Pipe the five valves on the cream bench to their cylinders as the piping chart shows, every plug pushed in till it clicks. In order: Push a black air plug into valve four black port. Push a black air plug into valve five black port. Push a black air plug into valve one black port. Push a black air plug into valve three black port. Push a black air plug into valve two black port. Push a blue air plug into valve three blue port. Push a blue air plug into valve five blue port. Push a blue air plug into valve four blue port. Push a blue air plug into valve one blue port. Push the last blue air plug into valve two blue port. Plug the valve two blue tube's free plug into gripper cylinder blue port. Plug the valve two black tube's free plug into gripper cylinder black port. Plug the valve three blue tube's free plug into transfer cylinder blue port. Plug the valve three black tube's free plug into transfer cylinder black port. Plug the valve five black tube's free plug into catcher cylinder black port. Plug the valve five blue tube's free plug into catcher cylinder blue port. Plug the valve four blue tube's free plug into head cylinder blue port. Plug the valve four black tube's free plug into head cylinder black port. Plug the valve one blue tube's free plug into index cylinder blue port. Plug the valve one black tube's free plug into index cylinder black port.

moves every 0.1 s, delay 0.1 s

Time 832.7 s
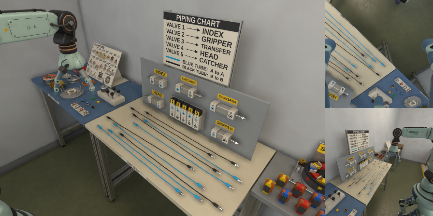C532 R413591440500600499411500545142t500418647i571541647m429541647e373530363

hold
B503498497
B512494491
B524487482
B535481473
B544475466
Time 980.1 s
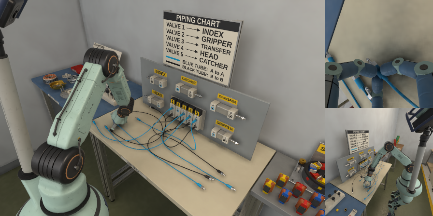C532 R426689508459582540559557443009t500488630i512505632m487504632e441562439

R524475492502517505500
R531480491501518505500m507500496
R534484491501518505500t500499501
R535487491501518505500i493499496
R535489491501518504500
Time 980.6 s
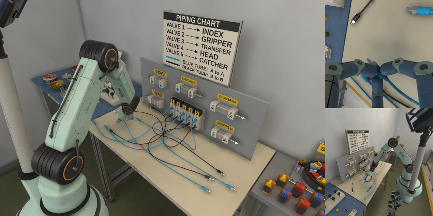C532 R440676504467577554534563430010t500488631i512505632m487505632e444553428

R536490492502519504500
R536491492502519504500
R536491492501518504500
R536491491501518505500
R536491491502519505500
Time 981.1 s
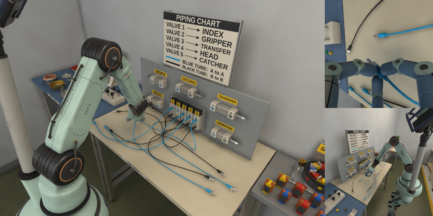C532 R460670500482574565503567425010t500487631i512505632m487505632e449549420

R536490491502519504500
R536490492501519504500m508500496
R536491492501519505500
R537491492501519504500i493500496
R536491493501518504500
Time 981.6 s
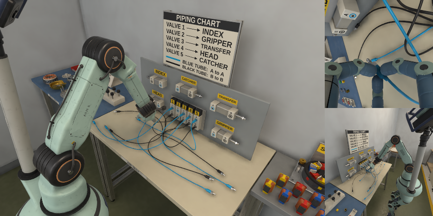C532 R480665495499571570471567432010t500487631i512505632m487505632e452547415

R537491494502519504500
R537493496502519504500
R537495499501519505500m507498495
R536499505501518505500
R534502511501517504500
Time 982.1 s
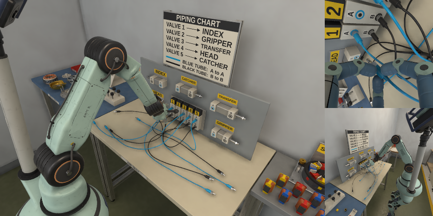C532 R501661493517570569444565449010t500487631i511505632m488505632e455547412

R527505515501513502500i493499496
R519507515501508501500
R510505510500504500500
Rt500502499i494497497m506498497
hold
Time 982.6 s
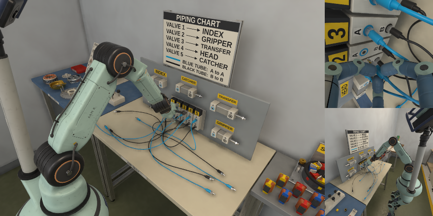C532 R514664499528570566432563462010t500487631i511505632m488505632e458552417

hold
Rt500502499i493498496
R501500501t500502499i492497495m508498496
R504501503500499501500t500502499m509497495
R506503504t500502499i491497495
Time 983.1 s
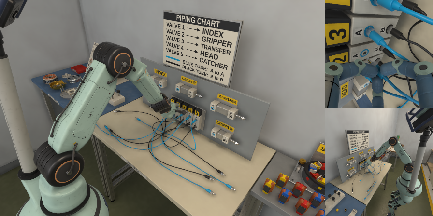C532 R514664499528570565432563462008t500489630i511505633m488505632e458552417

R506502505
R505501504499499500500
R505500504t500502500
R505500505501500500500
R504500505504501497500m510497494
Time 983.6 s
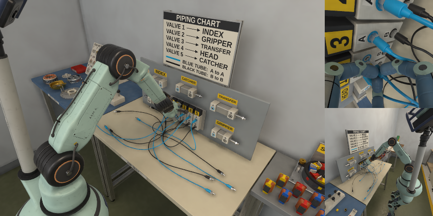C532 R516665501527571565432562461007t500490630i511505633m488504633e460554419

R504500505506503494500i490496494
R505499505507504493500
R506500505507503493500t500501500
hold
R504500504502501498500
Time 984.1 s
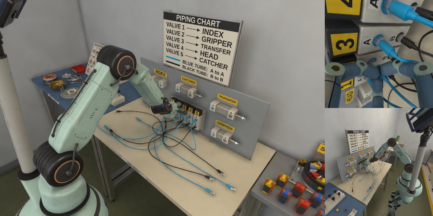C532 R518664503536562570436571470007t500492629i511506633m487505633e461556420

hold
hold
R502500502
R501500502t500498501i494497495m507498495
R500501501503501497500t500493503i500501498m501501498
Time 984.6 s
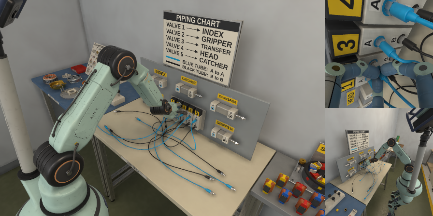C532 R518664503537560571437572472007t500492629i511506633m487505633e461556420

R499501500505502494500t500490503i505503499m497504499
R497502498507503492500i505504500
R495503496509505490500t500495501i505504500m497505500
R494503495509505489500i504503501m498502501
R494504495509505489500i503503501
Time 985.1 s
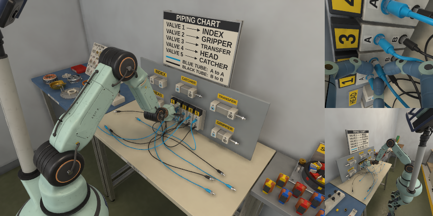C532 R517664502548546574446582484020t500482632i515509632m485509632e460558423

R494504495509505489500
R494504495509505490500t500506500i497499501m504498500
R496502497506503493500i496498500
R499501500i496497500m505498500
Rt500504500i496497500m505498500
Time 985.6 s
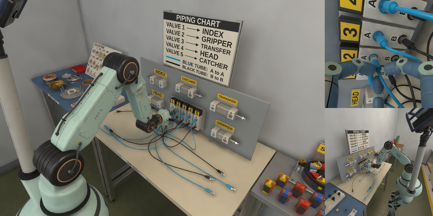C532 R515665501559528575458591499014t500486633i514509633m487507632e461564429

R501501501t500504500i496497500
R502501502t500504500i496497500m504498500
R503500502t500504500i495497500m504498500
R505500505t500499501i495497500m501500500
R507501508t500499500i499499499m502499499
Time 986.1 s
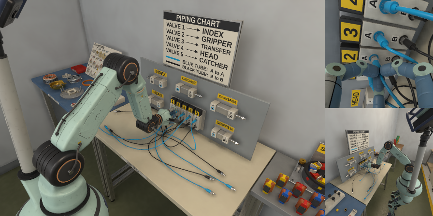C532 R516665501559528575459591499004t500492632i509506634m491505633e461565430

R510501510t500504498i493495494m508495494
R511500512t500503499i495497496m506496496
R511500512
R509502509
R505502505
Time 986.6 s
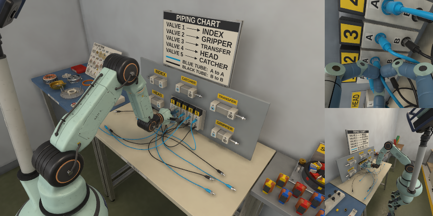C532 R517664502559528575459591499004t500492630i509506632m491506631e462566430

R501502502
R501502501
hold
hold
R500501500i495497497
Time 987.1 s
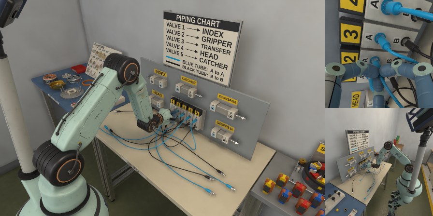C532 R517664502560527576459591499003t500492631i509505632m491505632e462565430

R499500498t500499500i498499498m503499498
R498500498t500493501i504502500m496503500
R497499497t500489502i508505500m492505500
R496491494500500501500t500490501i509506500m491506500
R495484491500500504500t500495500i508505501m492505501
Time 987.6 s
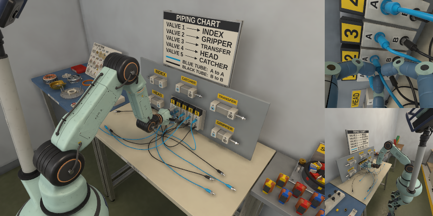C532 R516664501560528575458591499015t500483633i513507632m487507632e461565430

R496483481500500510500i506504501
R498486471500501515500i501501500m499501500
R502491465499503517500m501500500
R506498463497504518500i498499500
R510503463496505518500
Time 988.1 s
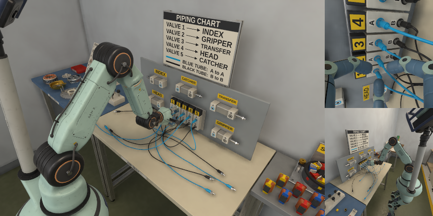C532 R515657487554541573439579500026t500480632i518511632m482511633e458552418

R511506463495507517500
R511508463495508516500
R511508463495509515500
R513508462494510514500
R513507463493511513500
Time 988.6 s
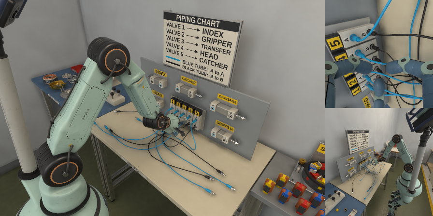C532 R521662466548563562418557505024t500480632i517510633m483510633e458545406

R512506463492512513500
R511506461491513512500
R511505461491513510500
R511505462491513509500
R512505462490514507500
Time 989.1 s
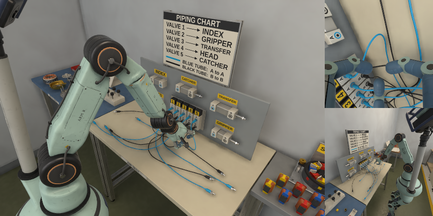C532 R527665445544580541410541518024t500480632i517510633m483510633e457542399

R511504462489515506500
R510503463489515504500
R511502463489515503500
R510503463489515502500
R510504463488515501500
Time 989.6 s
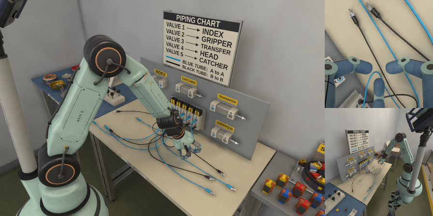C532 R533668423544589512414538535024t500480632i517510633m483510633e458541396

R511504465488515499500
R511505465488515498500
R511509466487514497500
R511513468487513496500
R512521475489511496500
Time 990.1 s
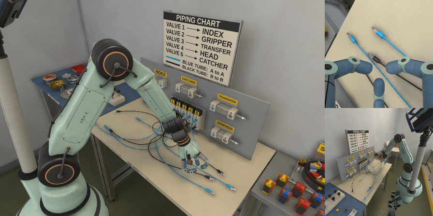C532 R539671403546587480427550547024t500480632i517510633m483510633e463544397

R511526482491508497500
R507518491494504499500
R501507498
hold
hold
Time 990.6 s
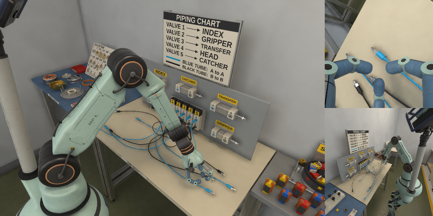C532 R543679396546582467433557548024t500480632i517510633m483510633e472552401

R506510497
R511519493
R513522491
R512519492500500499500
R509516493
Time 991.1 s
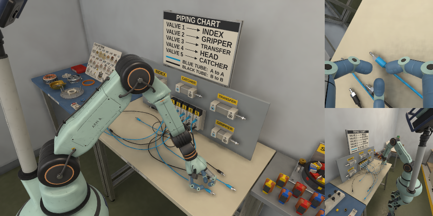C532 R547686393546582467433557548024t500480632i517510633m483510633e477557401

R507513495
R504511498
R501509499500500500500t500504500i496497500m504497500
R499506500
R500506499t500504500i496499500m504499500
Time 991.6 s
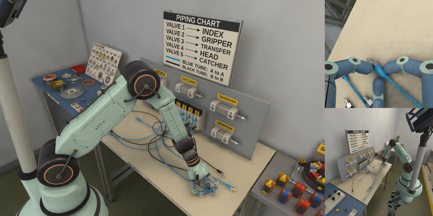C532 R549691391547582466434558548020t500482632i516507632m483508632e482562401

Rt500504500i495500500m505500500
R501505499i495501501m505500501
Rt500499500i495501501
Ri499502500m501502500
Rt500501499i497501498m503501498
Rt500504498i495501497m505500497
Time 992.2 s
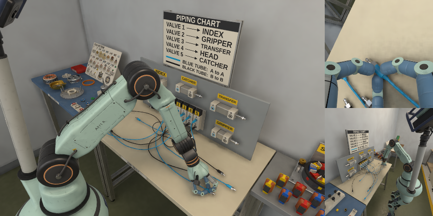C532 R549692391547582467434557548012t500484632i512504632m488504633e482562401

hold
hold
R500494501i494500497
R498484503500498500500t500502500m506500497
R497474507502493501500
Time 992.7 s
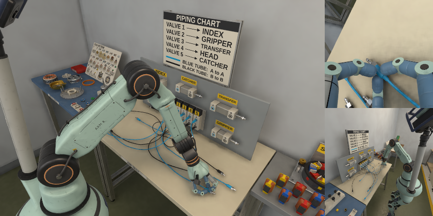C532 R549690392547582467433557548010t500487630i512504632m488505632e481562401

R497470511504487502500
R498473517505484502500
R499479522505483502500
R500484527504482502500
R501488528504482502500t500499501
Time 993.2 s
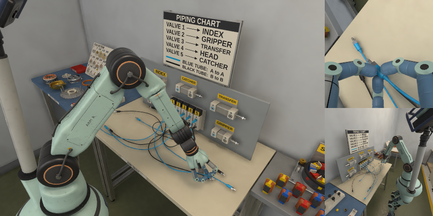C532 R548677401550585486421552532010t500488631i512504632m488505632e471550396

R502490528504482501500i493499496m506499496
R502492528504481501500
R501492528504481500500
R501493528504482500500
R501494529504481499500
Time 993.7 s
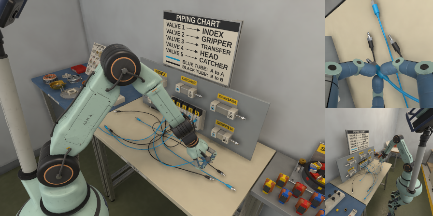C532 R548672417550586509413549506010t500487631i512504632m488505632e468548396

R502495529503481499500
R503495529504482498500
R502496529504482497500
R503497529504482496500
R504498529504482496500
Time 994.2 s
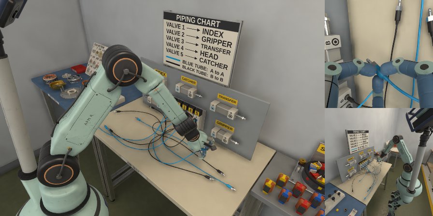C532 R549670434546583531417553480010t500487631i512504632m488505632e469548397

R506500528504482496500
R509502528504482495500
R512505527505482494500
R515507526505483494500m507499496
R516508521504488495500
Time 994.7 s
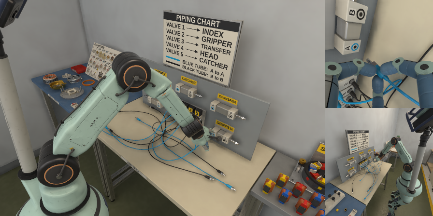C532 R553671450539577551433562459010t500487631i512504632m488505632e475554399

R515508516503493496500
R509505509
R503502503501499499500
hold
Ri493499495
